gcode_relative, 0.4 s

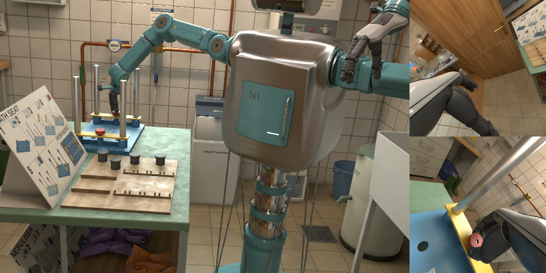R 123 -774 82, -8 4 -100, -50 -87 1, 28, tips 12 24 124, 22 66 125, 4 69 124. L 355 361 474, 1 0 -100, -97 26 -1, 96, tips 15 12 123, 21 -106 124, 4 -106 125. Base. Camera 1266 641 610, -75 -58 -33, -63 77 8

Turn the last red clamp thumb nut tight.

T1 G91 G1 X0.2 Y-0.9 Z-0.2 A-1.9 B-3.0 C-14.7 S13.2
